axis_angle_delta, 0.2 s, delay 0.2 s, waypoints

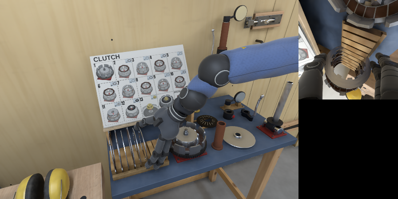R 876 82 85, 39 47 -79, -91 4 -42, 140, tips 0 -77 183, 15 91 178, -15 79 182. Base. Camera 438 233 535, 80 -33 -50, -41 -91 -6

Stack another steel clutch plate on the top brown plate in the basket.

position: -0.2 0.0 1.6; rotation: -0.14 0.94 0.32 0.1; gripper: 12.5; thumb: 0.0 1.4 0.3; index: 0.0 0.0 0.0; middle: 0.0 -1.4 0.3
base: 0.0 0.0 0.0
